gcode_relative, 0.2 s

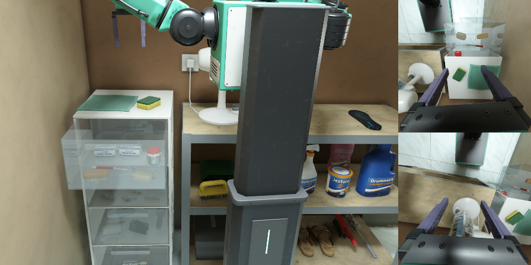R 388 -48 1126, 0 0 -100, 0 100 0, 80. L 410 366 1172, 1 -1 -100, -1 100 -1, 80. Camera -829 289 1350, 91 -13 -39, -13 -99 3

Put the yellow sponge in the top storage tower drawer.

T2 G91 G1 X5.0 Y27.0 Z-0.2 A-0.9 B-3.0 C1.6 S80.0
